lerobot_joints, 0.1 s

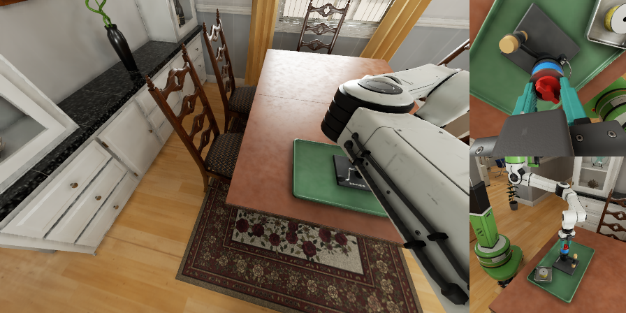R joints 2 81 92 70 -82 -85 -13, 767 -372 202, 0 0 -100, -86 -50 0, 37. Torso joints 478. Base. Camera 515 185 632, 58 -8 -81, -13 -99 0
{"j1.pos": 2.1, "j2.pos": 80.7, "j3.pos": 92.1, "j4.pos": 69.8, "j5.pos": -82.0, "j6.pos": -84.8, "j7.pos": -12.8, "grip.pos": 39, "t1.pos": 478.3, "forward.pos": 0.0, "left.pos": 0.0, "turn_left.pos": 0.0}

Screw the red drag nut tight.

{"j1.pos": 2.2, "j2.pos": 81.4, "j3.pos": 93.2, "j4.pos": 70.0, "j5.pos": -83.0, "j6.pos": -84.0, "j7.pos": 15.4, "grip.pos": 28, "t1.pos": 478.8, "forward.pos": 0.0, "left.pos": 0.0, "turn_left.pos": 0.0}
